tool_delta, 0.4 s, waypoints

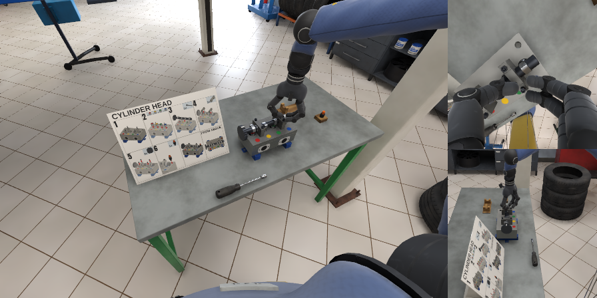R 257 567 665, 0 100 -1, 96 0 -29, 11, tips 0 -18 158, 15 16 160, -15 17 161. Base. Head -12 49. Camera 1541, 0 76 65, 100 0 0

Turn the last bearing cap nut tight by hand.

R501500500500501506489t500507500i500491500m500497499 B500500500
